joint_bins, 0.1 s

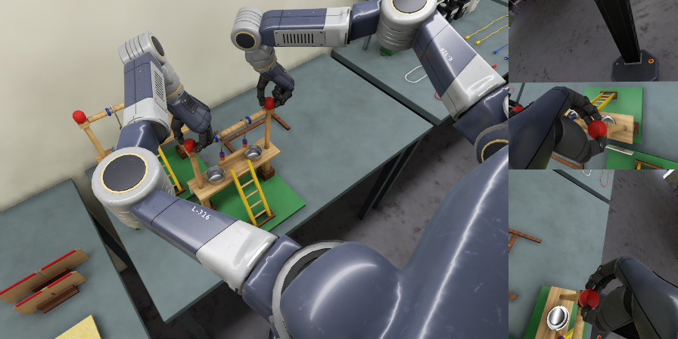R joints 4 102 -112 48 101 -102 147, 585 -102 366, 7 23 -97, -29 -93 -24, 24, tips 15 27 124, 24 66 125, 6 66 125, -10 43 56, -22 42 51. L joints 16 91 -85 39 108 -104 -115, 580 149 367, 18 15 -97, 75 62 23, 24, tips 16 -27 124, 24 -65 126, 6 -66 125, -10 -42 56, -22 -42 51. Torso joints 817. Base. Camera 75 316 951, 48 -34 -81, -59 -81 -1

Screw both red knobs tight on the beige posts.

128 128 129 128 128 128 131 57 127 123 129 128 131 129 129 130 129 128 128 128 128 128 128 127 128 128 127 127 126 126 58 128 133 129 128 126 129 128 126 128 128 129 128 128 128 128 128 128 128 128
